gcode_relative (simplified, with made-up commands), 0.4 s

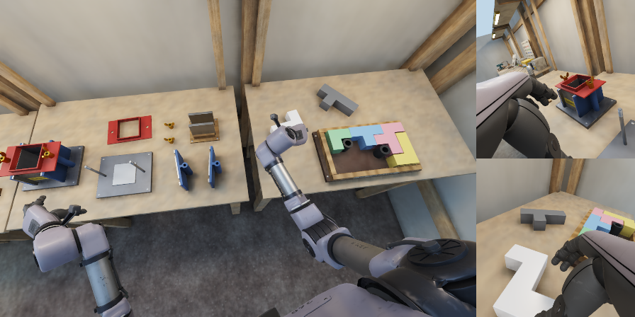R 482 -400 122, 40 -7 -91, -17 -99 0, 72, tips 15 3 124, 24 90 126, 5 90 126, -11 40 66, -27 38 59. L 536 424 233, 45 1 -89, -61 -72 -32, 96, tips 15 12 123, 26 -105 124, 5 -106 125, -16 -106 122, -40 -102 103. Base. Camera 210 -25 877, 32 -16 -93, -45 -89 0

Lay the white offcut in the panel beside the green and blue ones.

T1 G91 G1 X14.0 Y6.6 Z-25.7 A-1.9 B-11.3 C0.2 S72.0
